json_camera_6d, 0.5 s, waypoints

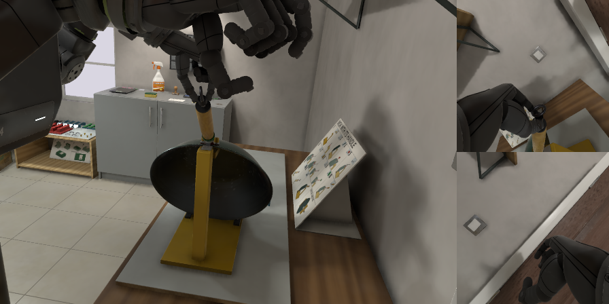R 40 -64 287, 57 80 18, 81 -51 -30, 23, tips 13 15 91, 14 64 91, 5 36 62, -9 33 56, -18 33 50. L -47 -103 612, 12 90 43, -99 13 0, 4, tips 13 -27 105, 13 -50 106, 6 -37 56, -8 -35 50, -18 -34 46. Base. Camera 538, 8 -94 -33
{"right": {"position": [0.040, -0.064, 0.287], "rotation": [0.150, -0.316, 0.937, 0.809, -0.506, -0.300], "gripper": 0.023, "thumb": [0.013, 0.015, 0.091], "index": [0.014, 0.064, 0.091], "middle": [0.005, 0.036, 0.062], "ring": [-0.009, 0.033, 0.056], "little": [-0.018, 0.033, 0.050]}, "left": {"position": [-0.047, -0.103, 0.612], "rotation": [0.054, 0.424, -0.904, -0.991, 0.133, 0.004], "gripper": 0.004, "thumb": [0.013, -0.027, 0.105], "index": [0.013, -0.050, 0.106], "middle": [0.006, -0.037, 0.056], "ring": [-0.008, -0.035, 0.050], "little": [-0.018, -0.034, 0.046]}, "base": [0.000, 0.000, 0.000]}

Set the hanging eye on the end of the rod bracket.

{"right": {"position": [0.040, -0.064, 0.287], "rotation": [0.150, -0.317, 0.936, 0.809, -0.506, -0.301], "gripper": 0.023, "thumb": [0.013, 0.015, 0.091], "index": [0.013, 0.065, 0.092], "middle": [0.005, 0.037, 0.062], "ring": [-0.009, 0.033, 0.056], "little": [-0.018, 0.033, 0.051]}, "left": {"position": [-0.047, -0.101, 0.615], "rotation": [0.053, 0.424, -0.904, -0.991, 0.133, 0.004], "gripper": 0.000, "thumb": [0.013, -0.033, 0.103], "index": [0.014, -0.044, 0.104], "middle": [0.006, -0.037, 0.057], "ring": [-0.008, -0.035, 0.051], "little": [-0.018, -0.034, 0.046]}, "base": [0.000, 0.000, 0.000]}
